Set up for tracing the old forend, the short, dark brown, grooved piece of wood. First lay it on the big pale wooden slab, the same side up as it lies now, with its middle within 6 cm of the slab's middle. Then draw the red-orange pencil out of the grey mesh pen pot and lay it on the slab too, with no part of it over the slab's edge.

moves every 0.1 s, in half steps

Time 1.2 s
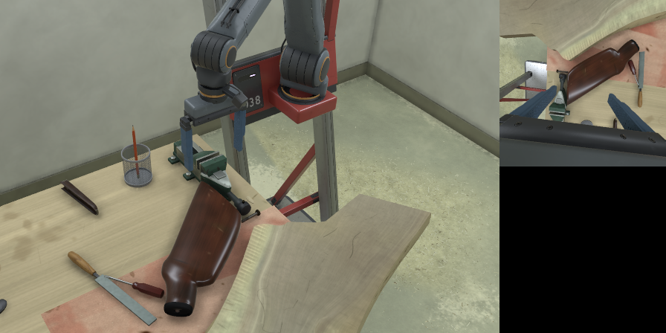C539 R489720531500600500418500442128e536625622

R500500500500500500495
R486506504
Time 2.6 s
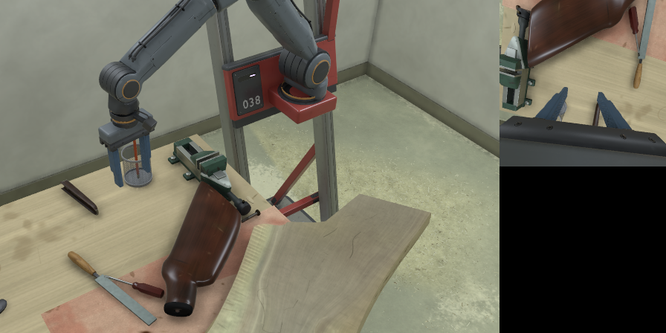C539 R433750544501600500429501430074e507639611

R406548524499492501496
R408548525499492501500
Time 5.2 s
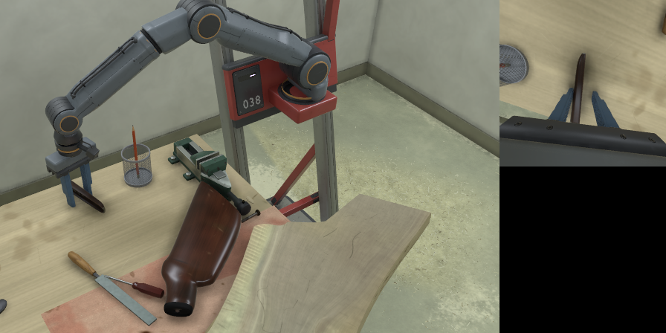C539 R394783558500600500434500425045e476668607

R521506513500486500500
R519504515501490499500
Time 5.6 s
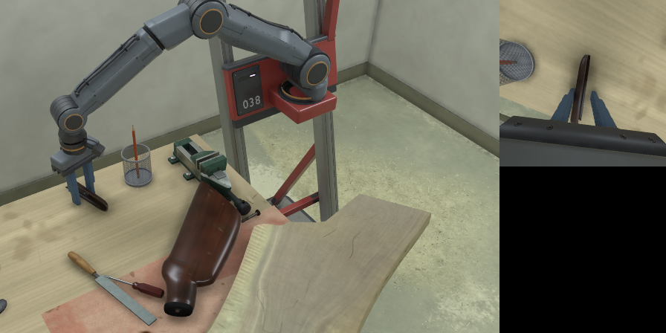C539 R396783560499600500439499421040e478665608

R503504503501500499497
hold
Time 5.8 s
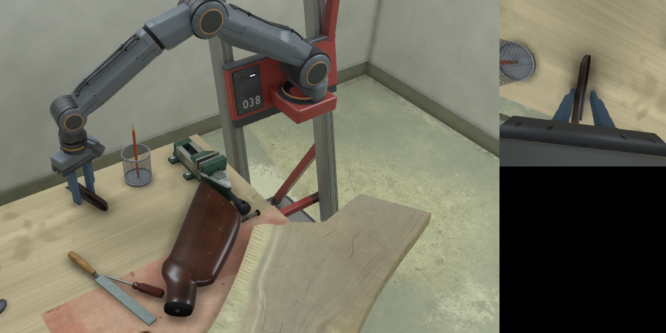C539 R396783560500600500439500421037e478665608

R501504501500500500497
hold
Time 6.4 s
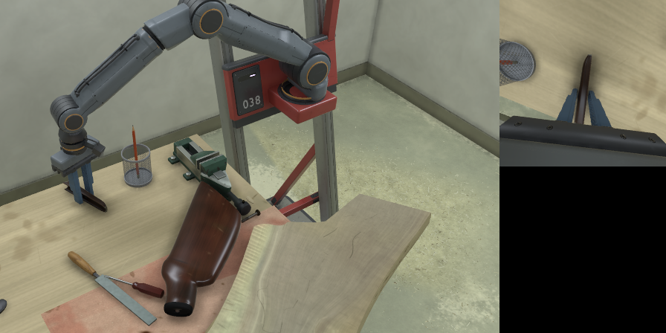C539 R396783560500600500439500421028e478665608

R503504500500500500497
hold
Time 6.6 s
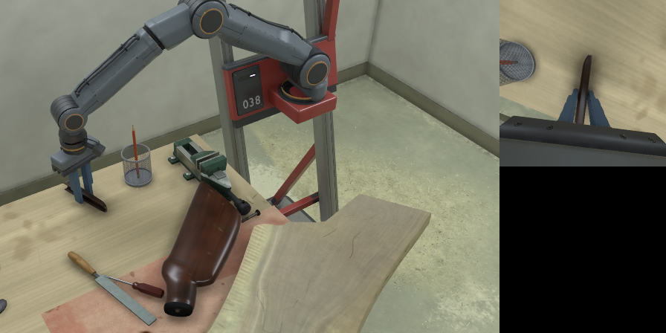C539 R396783560499600500439499421024e478665608

R501504501501500499497
hold
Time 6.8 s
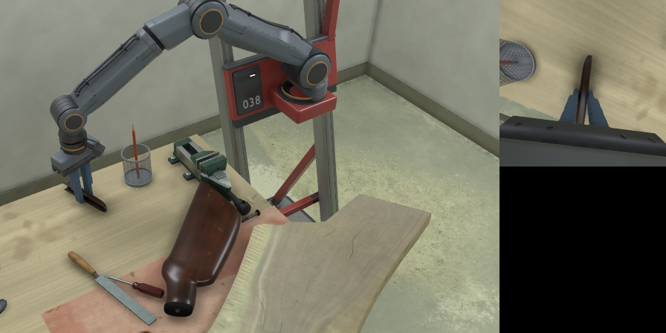C539 R397783560500600500439500421021e478665608

R500504500500500500497
hold
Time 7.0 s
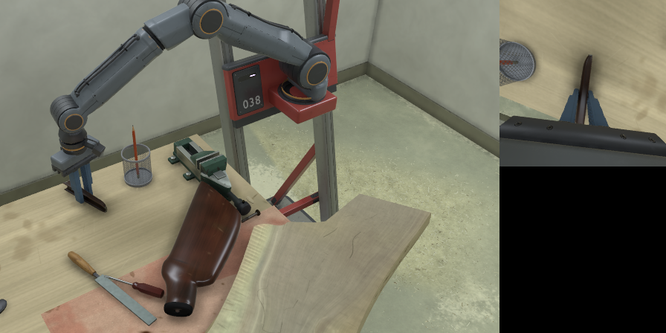C539 R397783560500600500439500421021e478665608

R503500500
R507478495
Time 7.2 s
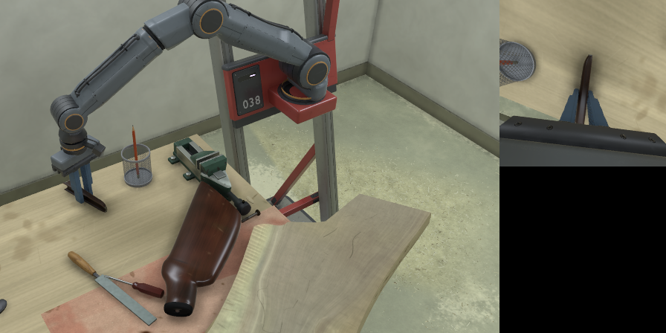C539 R397782560500600500439500421021e478665608

R516454491500504500500
R543438476500512500500
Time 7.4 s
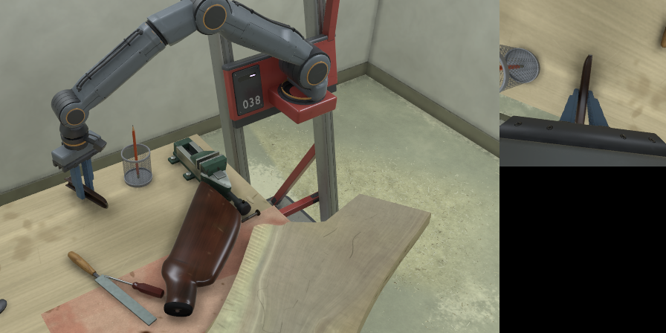C539 R399776559500600500437500422021e480662609

R570440464500520500500
R587450454500526500500
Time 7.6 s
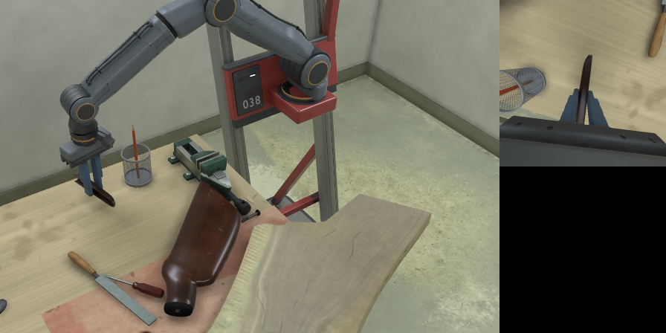C539 R406772555499600500433499426021e485656608

R592464451501530499500
R596476447501530499500
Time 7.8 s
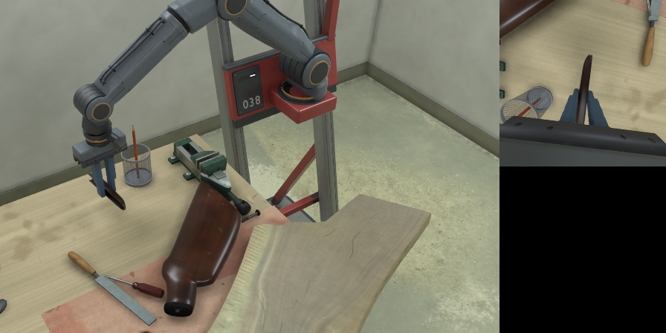C539 R416768550499600500425500434021e492651607

R598480448500530500500
R598484448500530500500
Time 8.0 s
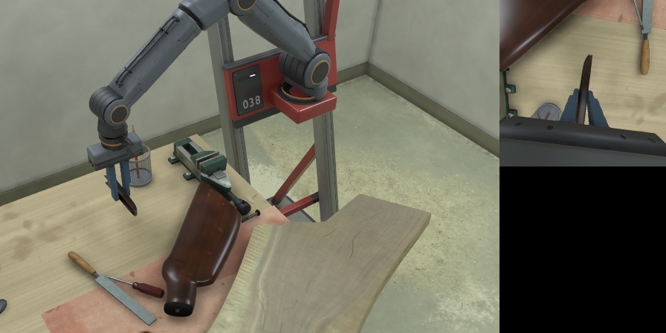C539 R429765543499600500416499446021e498647606

R596486449500530500500
R598488448499530499500
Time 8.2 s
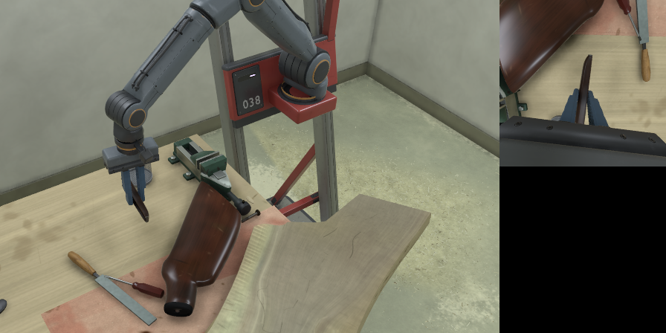C539 R437764539499600500412499453021e504644605

R599488446499530499500
R598492448501530499500
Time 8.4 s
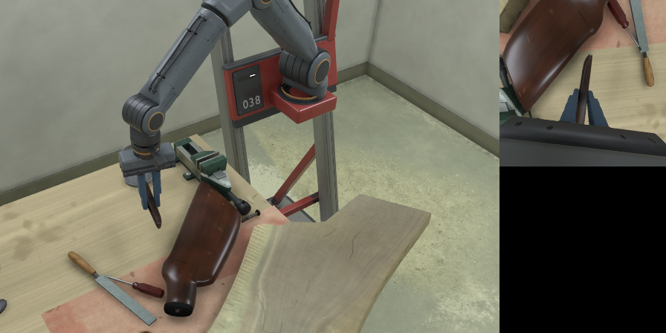C539 R450763532499600500406499466021e509642603

R598494448501530499500
R598494448500530500500
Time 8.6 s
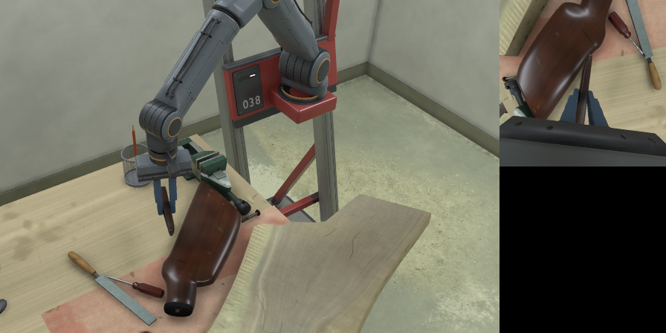C539 R461762526499600501403499477021e514641601

R599494446499530499500
R598496448499530499500
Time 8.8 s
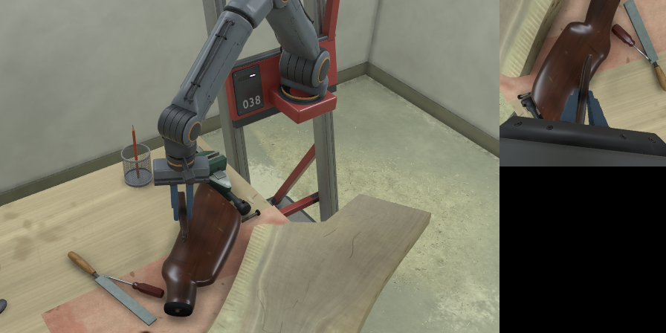C539 R472762521499600500401499488021e519640600

R598498448500530500500
R598498448500528500500
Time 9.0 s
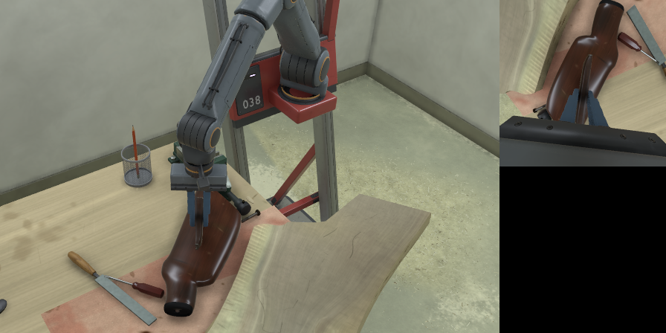C539 R480762517498600501400498497021e524639598

R599498446499530499500
R599500446499530499500
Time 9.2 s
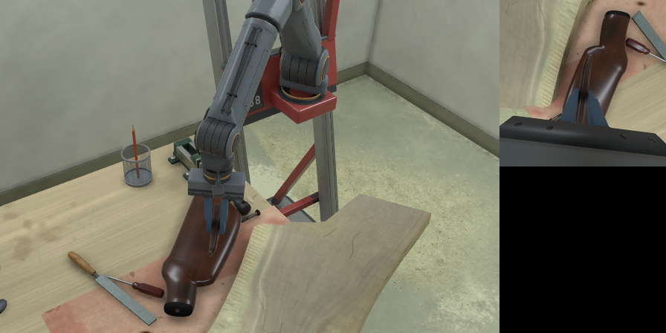C539 R493761510498600501401498511021e528640595

R598500448500530500500
R598502448500530500500
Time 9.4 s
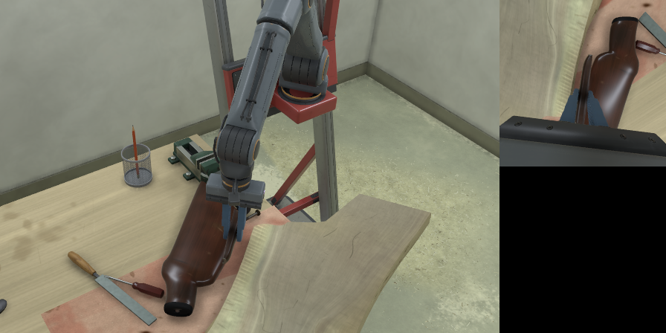C539 R504762504498600501402498522021e532641592

R599502446499530499500
R599504446499530499500
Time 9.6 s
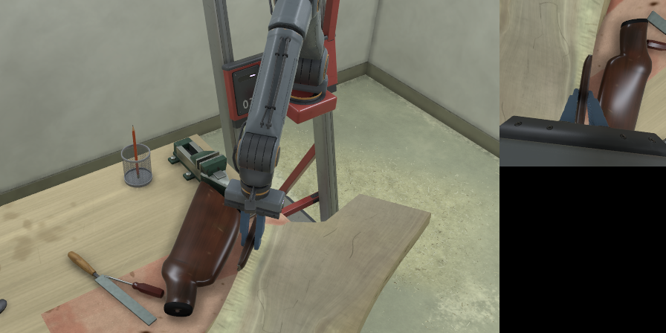C539 R515762498498600501406498533021e536642589

R598506448500530500500
R598506448500528500500
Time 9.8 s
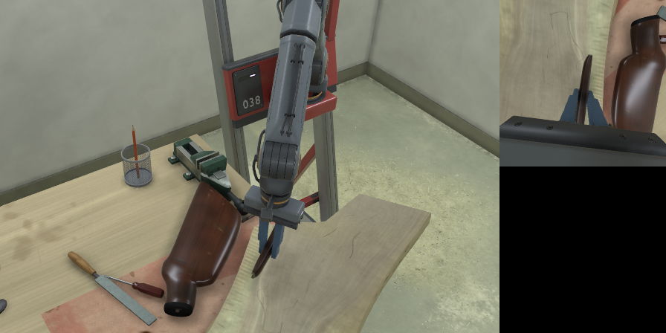C539 R526763493498600502410497543021e541644586

R598510448499524499500
R596516449499516499500
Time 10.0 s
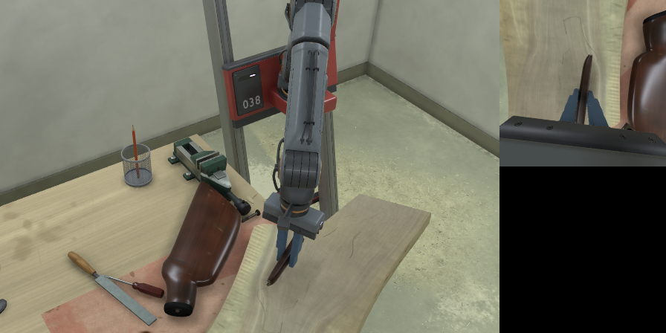C539 R533763489498600501413498549021e545647582

R592522451499508499500
R573528461
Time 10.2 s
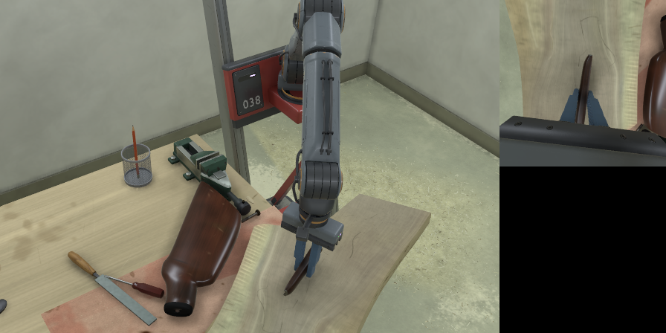C539 R544766483498600501415498552021e549651578

R551534473
R526532486
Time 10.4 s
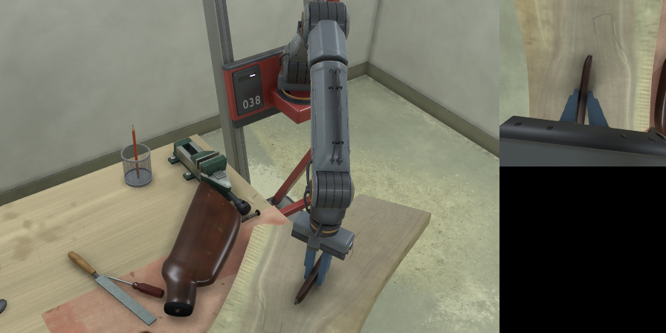C539 R550771480498600501415498552021e552654575

R508524494
R500512500
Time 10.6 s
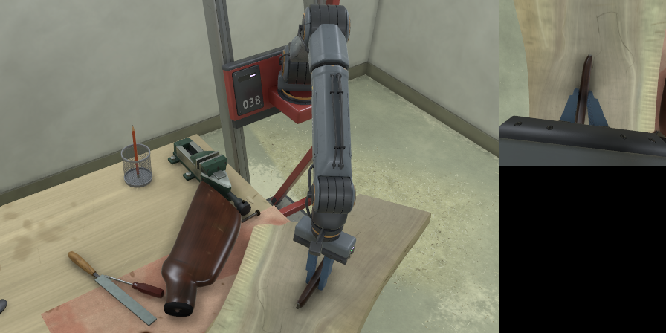C539 R551772479499600501415498552021e553655574

hold
hold
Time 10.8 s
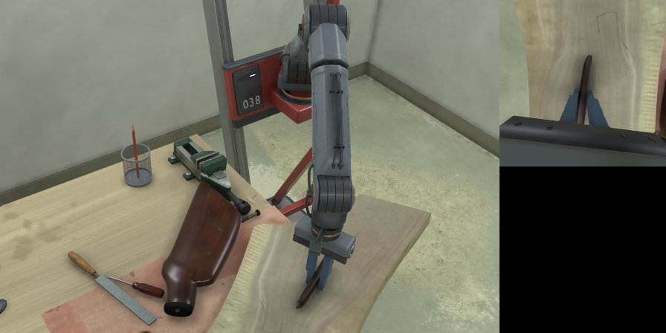C539 R551772479499600500415499552021e552655574

R499504501501500501503
hold
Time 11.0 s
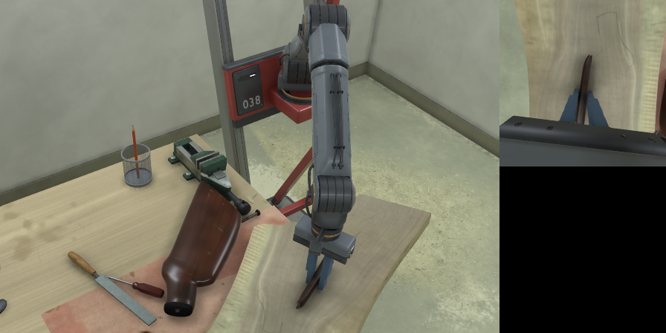C539 R551772479498600501415498552021e552655574

R497504503
R496504504
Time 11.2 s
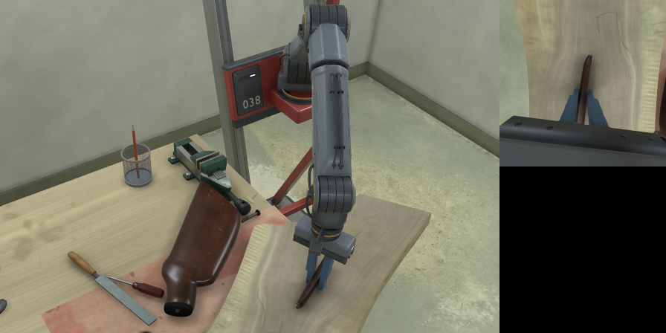C539 R551772479498600501415498552021e553655574

R495502503500500500518
R497502503
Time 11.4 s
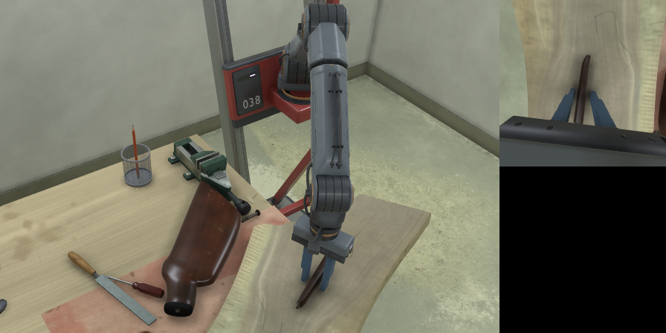C539 R550772480499600500415499552038e552655574

hold
R500502500
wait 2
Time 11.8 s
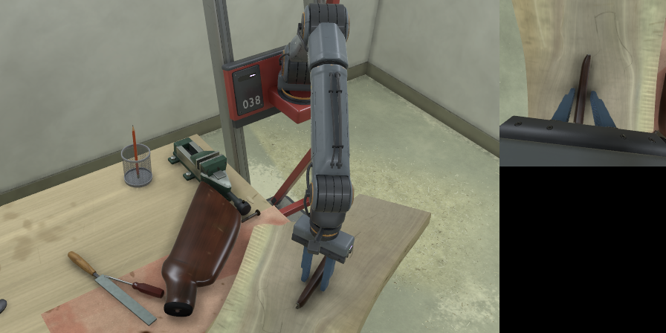C539 R550772480499600500415498552038e552655574

R500476500
R497448503
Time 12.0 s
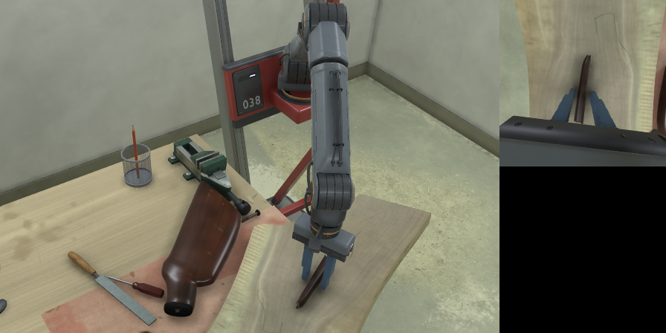C539 R550769480498600500415498552039e552654574

R477428522499506504500
R454428542496512510500
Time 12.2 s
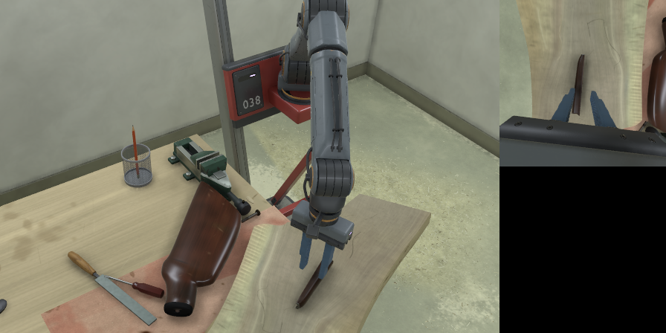C539 R547761483496600500416497555039e552650578

R435436557494518516500
R424454566491524522503
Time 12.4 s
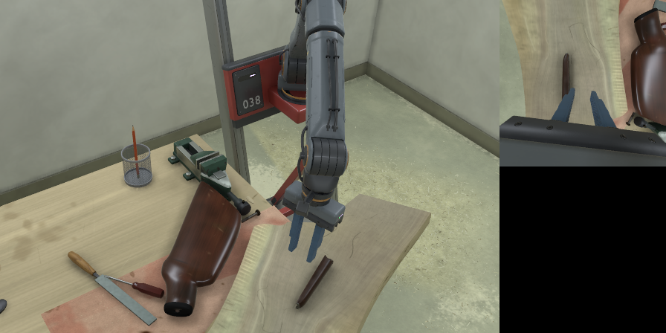C539 R539755489490599497421494561039e551643586

R419466572490526523500
R416468578489526525500
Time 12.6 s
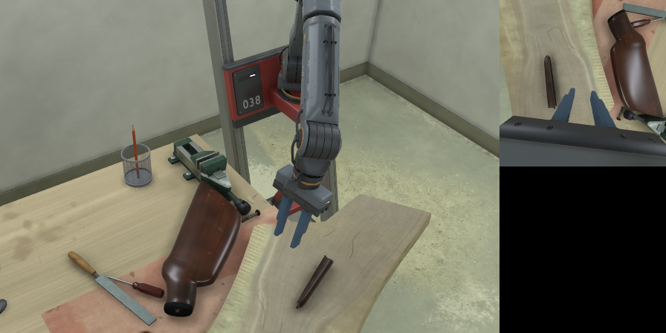C539 R530751497481598494428490569040e550637594

R415474577489526525500
R415478577490526523500
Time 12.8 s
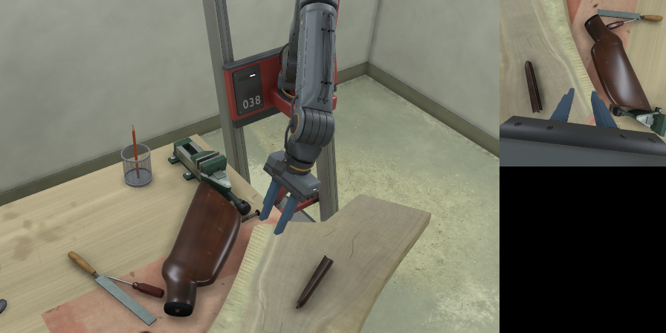C539 R521749506472596492436488576042e549632602

R414482578490528523500
R416482578491528525500
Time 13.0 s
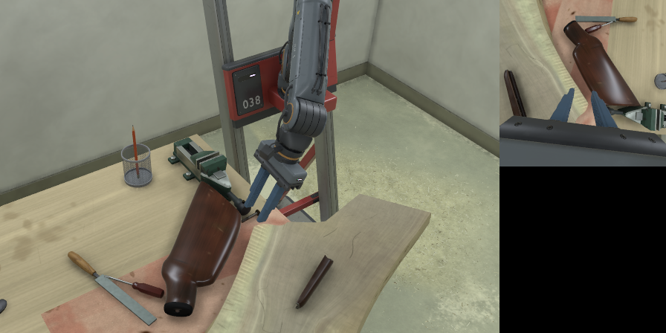C539 R512747514463593491446486583042e548628609

R415484580490526526500
R415488580489526525503
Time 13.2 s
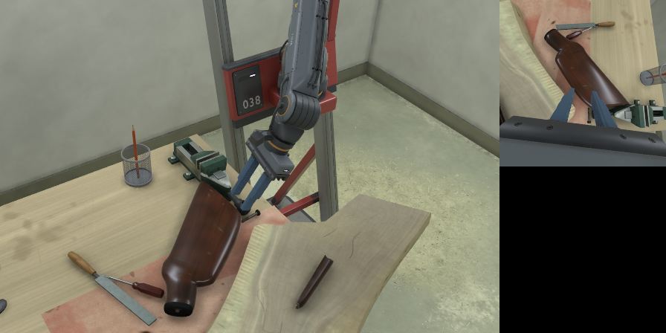C539 R502745523454588491455486588042e548626615

R414488581489528525500
R415490580491528525500
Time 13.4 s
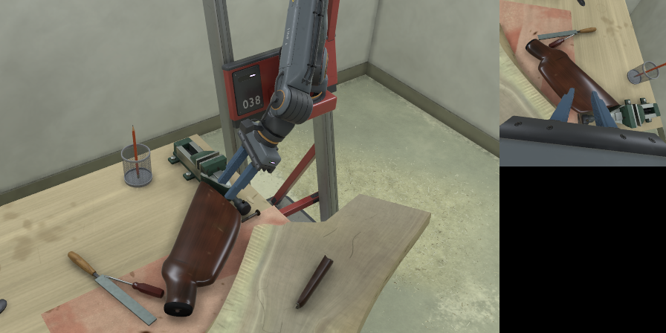C539 R493744531446584492466486593042e547624620

R414490581491526525500
R414492581489526525500
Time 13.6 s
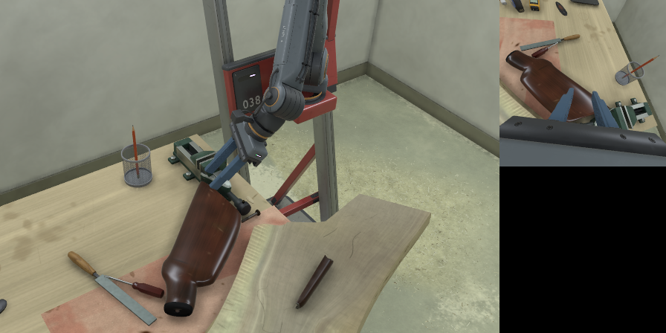C539 R484743540438579495476488596045e546623624

R414492584489528525500
R415492583490528526500
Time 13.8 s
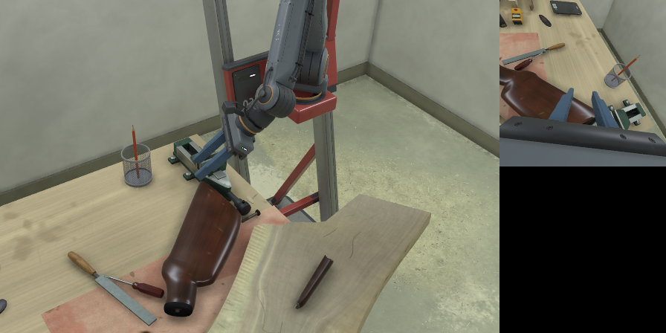C539 R474742549432573498487491599045e545622627

R415490583491528525500
R415490583490528523500
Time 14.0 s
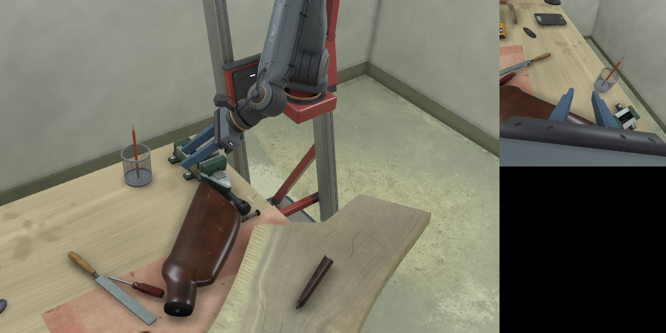C539 R465741558426567502498494600045e544622628

R415490583490526523500
R418490582491522522500
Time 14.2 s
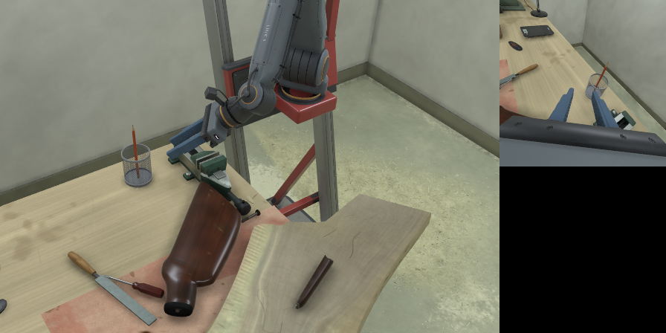C539 R456740567421561507507498600045e542622629

R425490578495514514500
R433492569
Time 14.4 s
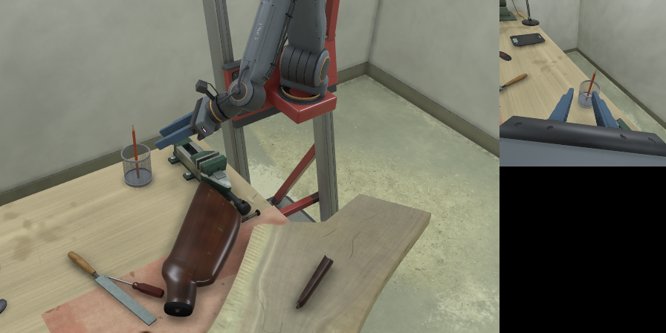C539 R448739575419558509511500599045e541622631

R449494551
R465496533
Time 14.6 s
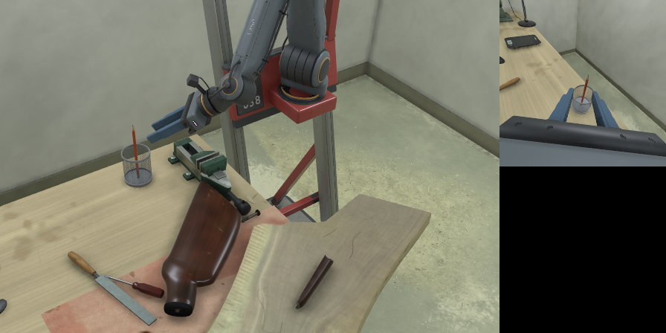C539 R444739579419558509511500599045e540621634

R484498515
R495498506
